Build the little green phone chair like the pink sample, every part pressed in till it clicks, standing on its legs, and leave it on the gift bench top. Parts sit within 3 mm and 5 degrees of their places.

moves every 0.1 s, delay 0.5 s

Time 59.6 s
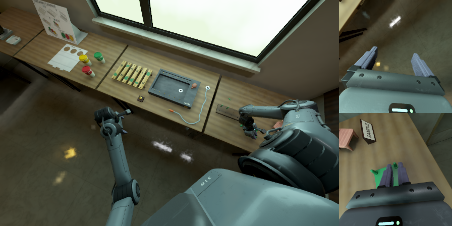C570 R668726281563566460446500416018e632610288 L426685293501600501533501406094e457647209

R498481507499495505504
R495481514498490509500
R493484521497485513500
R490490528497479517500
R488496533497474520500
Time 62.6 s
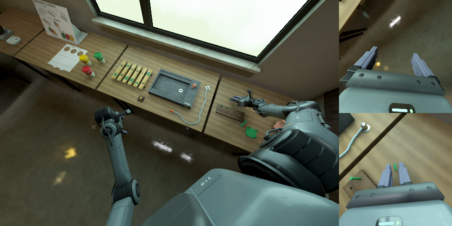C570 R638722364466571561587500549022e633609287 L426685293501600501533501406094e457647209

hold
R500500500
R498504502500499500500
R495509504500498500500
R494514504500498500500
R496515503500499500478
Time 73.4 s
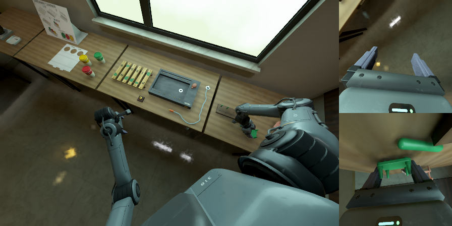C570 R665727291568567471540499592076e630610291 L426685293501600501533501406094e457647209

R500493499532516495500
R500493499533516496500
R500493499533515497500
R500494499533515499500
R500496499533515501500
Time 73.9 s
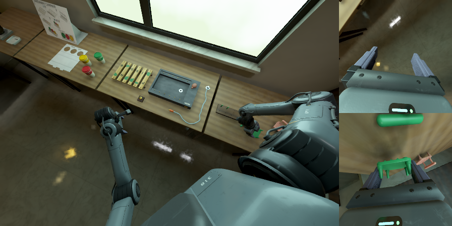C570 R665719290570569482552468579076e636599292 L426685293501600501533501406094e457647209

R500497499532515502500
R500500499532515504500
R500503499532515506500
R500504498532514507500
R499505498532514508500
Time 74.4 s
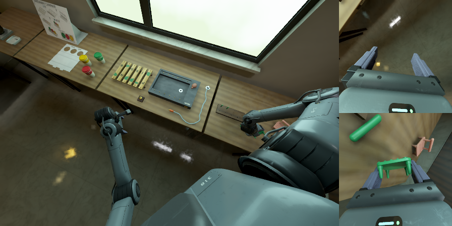C570 R665715290572569504566430528076e639592291 L426685293501600501533501406094e457647209

R499505499532514510500
R500505500532513511500
R500506500530511511500
R500507499526510511500
R500508500520507509500
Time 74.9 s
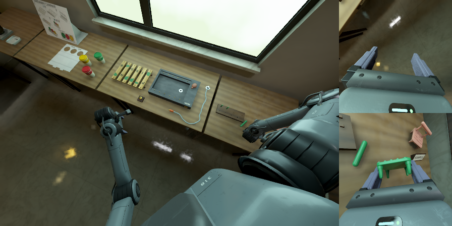C570 R665715289570566525571438465076e641591289 L426685293501600501533501406094e457647209

R499509501514505506500
R499508501508503504500
R500507501504501502500
R500505501
hold
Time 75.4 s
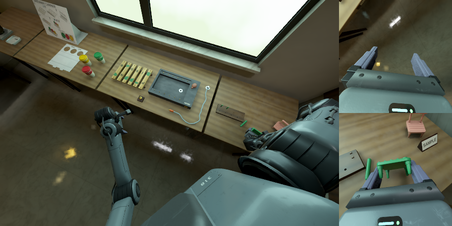C570 R665719288566560544564485425076e641600282 L426685293501600501533501406094e457647209

R500501500
hold
hold
R500500500500500500518
hold
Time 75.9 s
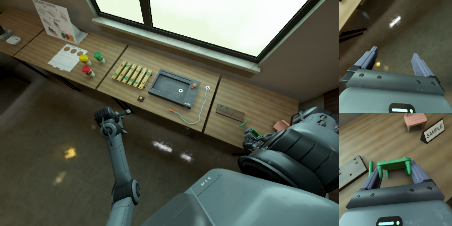C570 R665723289565558550561501421076e640606278 L426685293501600501533501406094e457647209

hold
hold
hold
hold
hold
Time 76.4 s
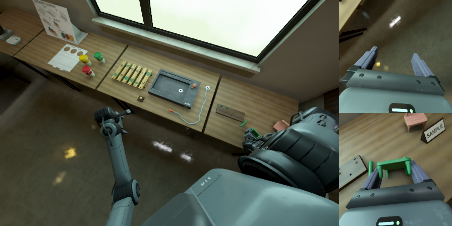C570 R665723289565558550561500421076e640606278 L426685293501600501533501406094e457647209

hold
R500500500497500503500
R500500500494500507500
R502499502491500512500
R501499501487500518500
R500499501482500523500
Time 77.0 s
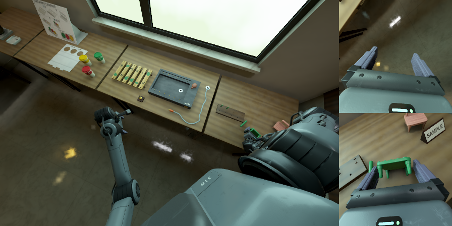C570 R665723289565558550561500421094e640606278 L426685293501600501533501406094e457647209

R500499500479500527500
R500499499478500529500
R500499499477500529500
R500499499477500529500
R500498500478500529500
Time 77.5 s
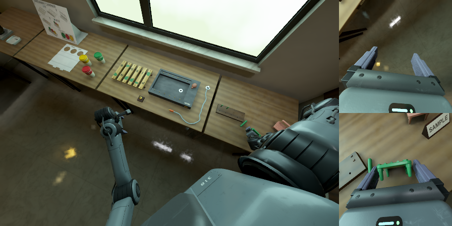C570 R665723289553574541561501421094e642594284 L426685293501600501533501406094e457647209

R500498500481500526500
R500498500484500521500
R499499499488500515500
R498499500493500510500
R499500500497500505500
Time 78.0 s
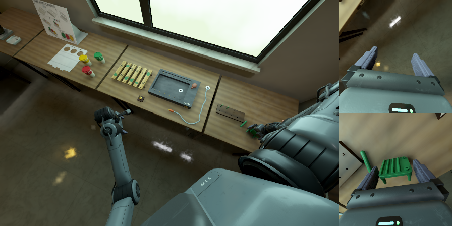C570 R665722289505600504561500421094e641580293 L426685293501600501533501406094e457647209

R500500500499500501500
hold
hold
hold
R500500500500500500460
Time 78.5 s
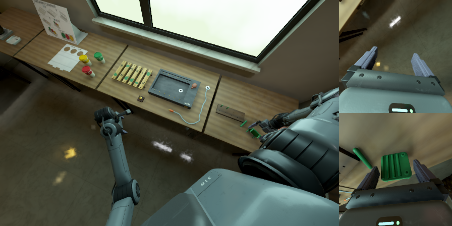C570 R665721289471593478561500421094e642590288 L426685293501600501533501406094e457647209

R500500500500500500460
R500500500500500500460
hold
R500500500500500500460
R500500500500500500490
R500500500500500500490
R500500500500500500490
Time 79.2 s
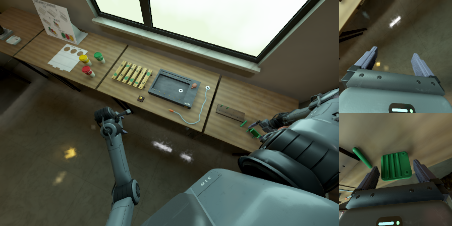C570 R665721289470593477561500421093e642590288 L426685293501600501533501406094e457647209

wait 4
R500498500500500499500
R500495500501501496500
R500493500504502490500
R500492500507502485500
R500494500510503478500
R501496500513505472500
R500498500515506469500
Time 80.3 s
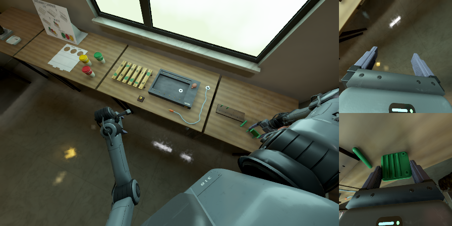C570 R665721289471593477561500421077e642590288 L426685293501600501533501406094e457647209

R500500501516506468500
R501503501518505467500
R501505501519504468500
R500507500519504470500
R500509501518503473500
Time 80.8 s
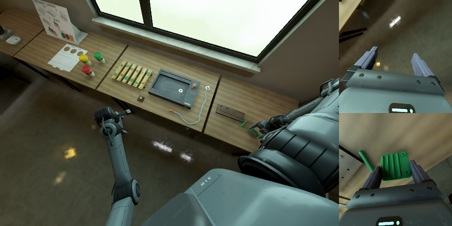C570 R665718289509600496553492416077e639575296 L426685293501600501533501406094e457647209

R500511501515502479500
R500511501511502485500
R501509500506501491500
R500507500502500496500
R500505500
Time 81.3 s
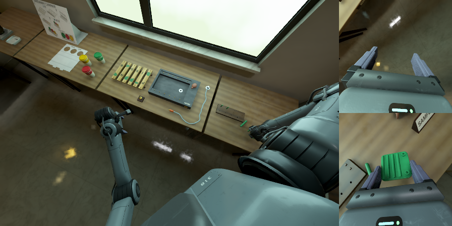C570 R665720289558579521541494409077e641587291 L426685293501600501533501406094e457647209

hold
R500501500
hold
hold
R500500500500500500517
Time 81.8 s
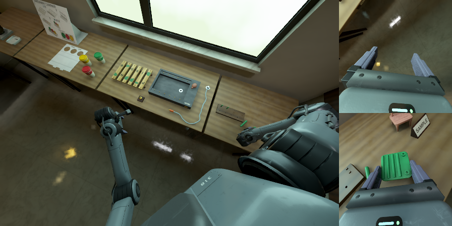C570 R665725289576557531538500408077e639605282 L426685293501600501533501406094e457647209

hold
hold
hold
hold
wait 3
R500496500
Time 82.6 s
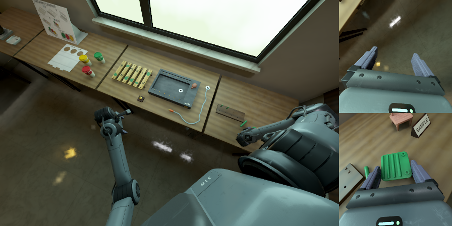C570 R665725289576557531539500408088e639605282 L426685293501600501533501406094e457647209

R500491500
R499484501502502501500
R497479504504503502460
R493479508508507505460
R489482513513511509460
R485487518518515512500e501485508
R481492521521519514460
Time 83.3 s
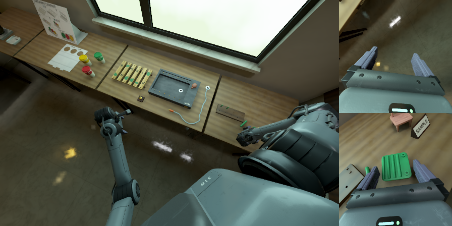C570 R665723289576557531539500408094e639604282 L426685293501600501533501406094e457647209

R479496523523521515460
R479497522523522515468
R479496523523523516500
R479496523522524516500
R479496524522525515500
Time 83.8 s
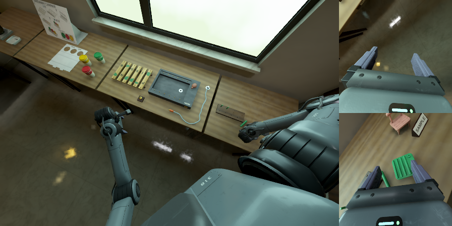C570 R660713294573561531521522405074e642593286 L426685293501600501533501406094e457647209

R478497523521525515500
R478497523521525515500
R479498523520526515500
R479500523520526515500
R479501523519527514500
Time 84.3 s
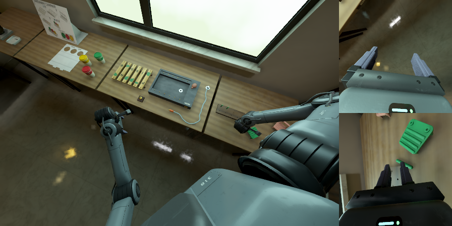C571 R647710308567569528470559425028e640589287 L425684295501600501532501405094e454645211

R478501523518527514500
R478502523518527514500
R479503523518528514500e492531481
R479503523517528514500e487533483
R478502524516529514500e483536484
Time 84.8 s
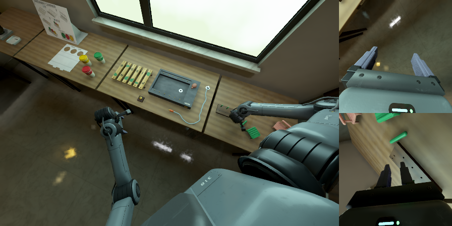C571 R634709322558577525424563483028e642596279 L425684295501600501532501405094e454645211

R478502523515529513500
R479502522514529512500
R480503521513527512500
R483504518511523510500
R487504514509518507500
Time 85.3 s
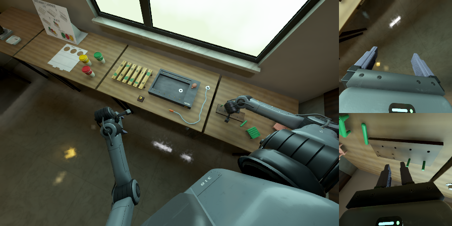C570 R625711333550583524417539539028e640611270 L426685293501600501533501406094e457647209

R492503509506511505500
R496502504503506502500
R499501502501502501500
hold
hold
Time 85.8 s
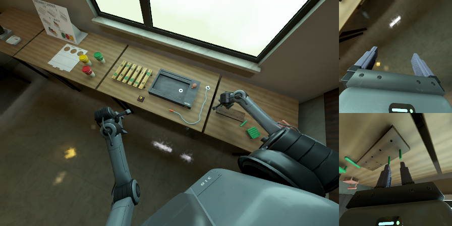C570 R614712344542588521444507583028e627630264 L426685293501600501533501406094e457647209

hold
hold
R500504500
R501509499
R502514499e504493507
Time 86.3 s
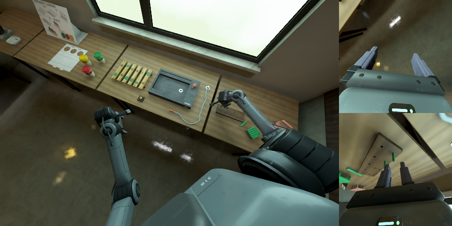C570 R611713347540589521454500589028e624633264 L426685293501600501533501406094e457647209

R503517499e504493509
R502516500
R501513500500500500472
R500508499
R500504500
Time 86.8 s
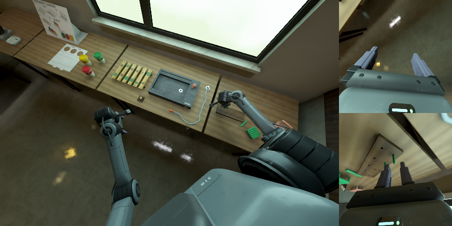C570 R612716347540589521454500589028e624632265 L426685293501600501533501406094e457647209

hold
hold
hold
hold
hold
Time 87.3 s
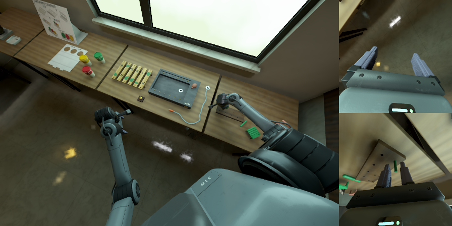C571 R611722347541589520455500589028e623629269 L425683295501600501532501405094e454645211

hold
R500496500
R500490499
R505485495500501500500
R510482490500503500500
R519483482500506500500
R527486474500509501500e507499472
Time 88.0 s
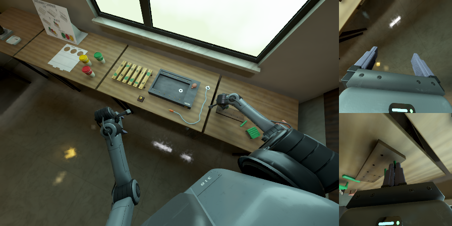C571 R611722347540589520455500589006e623629269 L425684295501600501532501405094e454645211

R533490468499510501500e507498469
R535493466499511501500e505498468
R535495465500512500500e504497468
R536495465500512500500e503496469
R536495465499511500500
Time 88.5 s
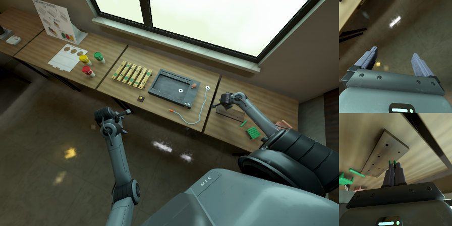C571 R617713341541589518461500592006e626629258 L425683295501600501532501405094e454645211

R535496466500512500500e495500469
R535499465500512500500e494500470
R535501464500512500500e498495475
R536501465500511499500e501492478
R536502466499511499500e494498478
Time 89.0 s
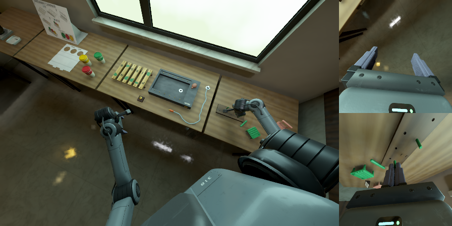C570 R636711324542590510478500598006e630629243 L426685293501600501533501406094e457647209

R536503466499511499500e493499480
R533503466500511498500e498494484
R530503471500510498500e502492488
R525504477500508499500e502494492
R515504486500505499500e502496496
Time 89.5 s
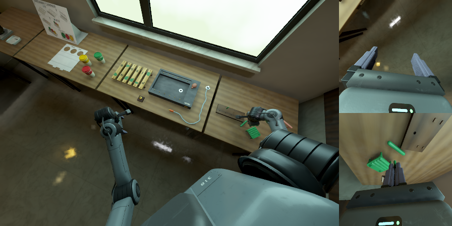C570 R656710305543590500500500600006e629627228 L426685293501600501533501406094e457647209

R507503493
R503502497500501500500
hold
hold
hold
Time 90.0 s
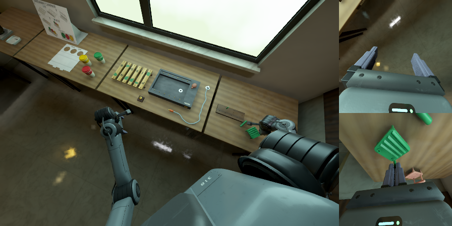C571 R671711288544589491520500598006e625624221 L425684295501600501532501405094e454645211

R500503501
R500505501
R500506501
R500507500
R500506500501500499500
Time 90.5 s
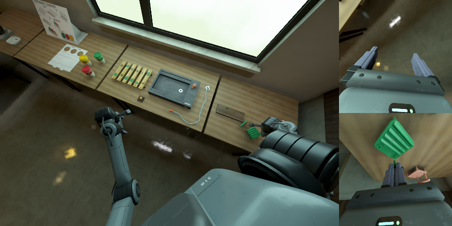C571 R674712286544589490523500597006e626623220 L425684295501600501532501405094e454645211

R500504500
R500503500
hold
hold
hold
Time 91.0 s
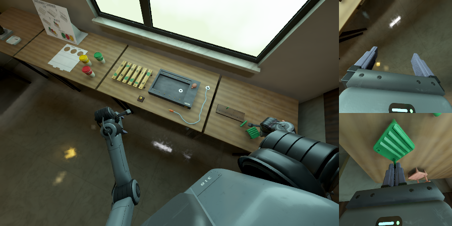C571 R674715287544589490523500597006e626623221 L425684295501600501532501405094e454645211

R499503499500500501500
R497505498
R496508497499500502500
R495509496
R495509496
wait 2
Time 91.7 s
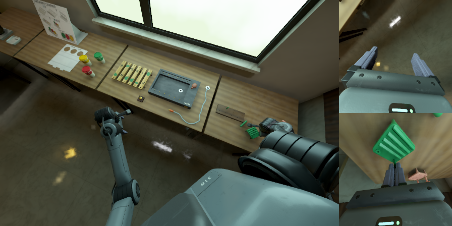C571 R674716287545589490523499597006e626623221 L425684295501600501532501405094e454645211

R497505498500500502512
R499501500500500501500
R500500500500500500500
hold
hold
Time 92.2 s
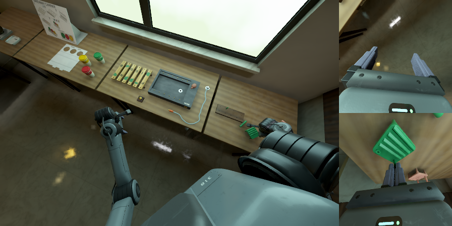C571 R673716286545589490523500597006e626623221 L425684295501600501532501405094e454645211

hold
hold
hold
R500496500
R499491501500499500500
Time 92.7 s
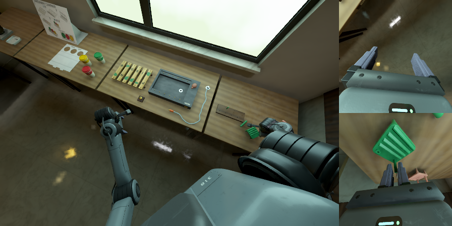C571 R674716286545589490522499597018e626623221 L425684295501600501532501405094e454645211

R495486505500496501500
R491484510499493502510e501499500
R484484518498488504500e503500505
R478486526498483505500e504501508
R471491532498478506500e506500512
R466496535497475506500e508499516
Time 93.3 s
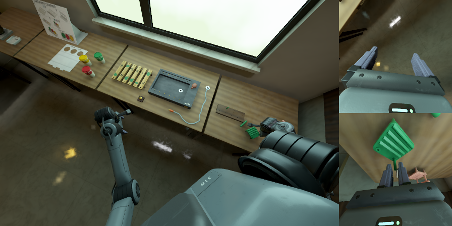C571 R673713287545589491521499598018e626623220 L425684295501600501532501405094e454645211

R465497538498473505500e509497519
R465499539499472505500e510496520
R465501538499472504500e510496521
R465503537500473503500e509496522
R465504538501473503500
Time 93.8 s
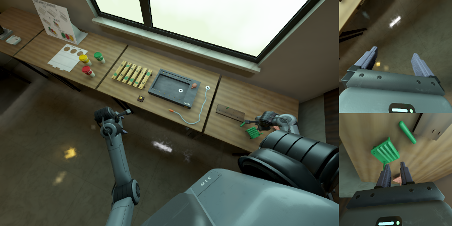C570 R663707300538592501489503599028e630624222 L426685293501600501533501406094e457647209

R465506538501472502500
R466507537502473501500
R468508535502474500500
R474507529502479500500
R480506522502484500500e503497519
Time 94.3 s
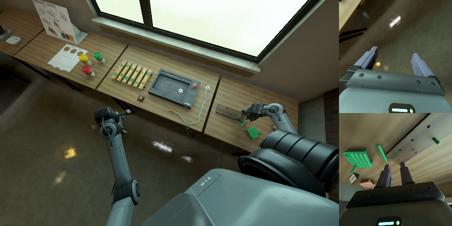C570 R643708320527595517440503580028e635622234 L426685293501600501533501406094e457647209

R487506513501490500500
R493504507501494500500
R497502503
hold
hold
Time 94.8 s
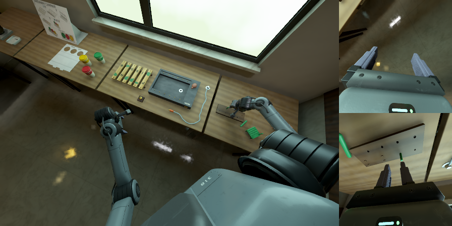C570 R626712339515594530411500545028e637621247 L426685293501600501533501406094e457647209

R500504500
R500509500
R501514500
R501517500
R501517501
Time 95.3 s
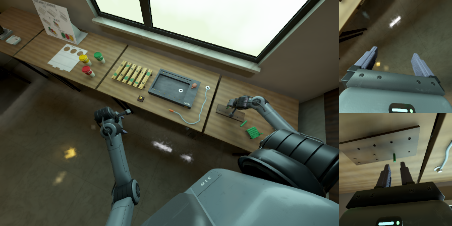C570 R624713342513594532407500538028e637620251 L426685293501600501533501406094e457647209

R500513501500500500472
R500508500
R500504500
hold
hold
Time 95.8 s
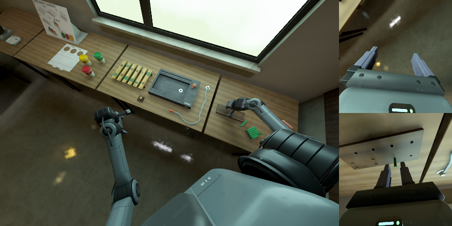C570 R624720342513594532407500538028e636622252 L426685293501600501533501406094e457647209

hold
hold
hold
hold
R500495500
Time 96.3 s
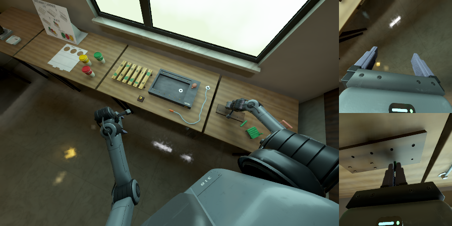C570 R624723342513594532407500538007e635624253 L426685293501600501533501406094e457647209

R500490499
R503484496500502500500
R507481490499505501500
R512483481499510501500e505493483
R516487474499513501500
R520491469499515501500
R522494466498517501500
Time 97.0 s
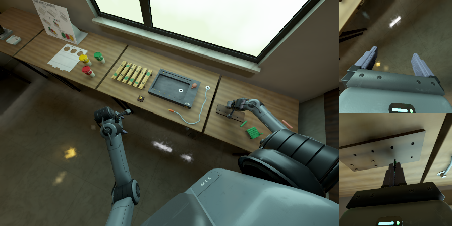C570 R624720342513594532408500538006e635623252 L426685293501600501533501406094e457647209

R522494466498517501500
R522494466499517500500e498496473
R522495465499517500500e497495473
R522497465500517500500e495496473
R522499465500518500500e490501472
